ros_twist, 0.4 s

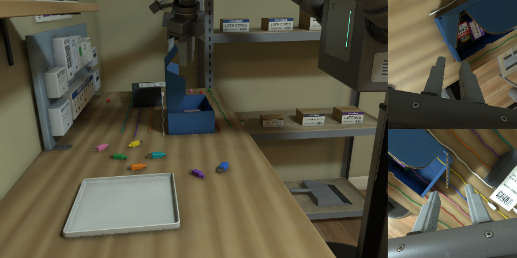R 619 -195 228, 14 16 -98, 88 -48 5, 37. L 562 90 234, 4 -32 -95, -50 -83 26, 22. Base. Camera 489 1053 371, 6 -94 -33, -100 -5 -2

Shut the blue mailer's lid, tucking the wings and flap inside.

right_twist: {linear: {x: -0.001, y: 0.000, z: -0.001}, angular: {x: 0.01, y: -0.01, z: 0.01}}
right_gripper: {position: 0.031}
left_twist: {linear: {x: 0.021, y: -0.007, z: -0.008}, angular: {x: 0.43, y: -0.36, z: -0.36}}
left_gripper: {position: 0.022}
cmd_vel: {linear: {x: 0.000, y: 0.000}, angular: {z: 0.000}}
